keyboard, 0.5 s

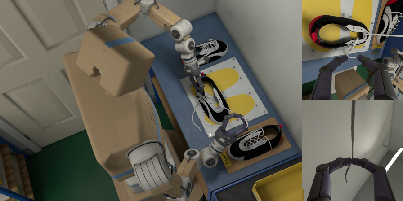R 193 1408 557, 58 -59 55, -80 -52 29, 0, tips 0 -8 131, 0 5 132. L 30 1543 750, 22 84 -50, 44 -54 -72, 23, tips 0 20 146, 0 -20 146. Base. Camera 1660, -11 90 41, 99 12 0

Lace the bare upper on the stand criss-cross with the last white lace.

L> d1 s1 x1
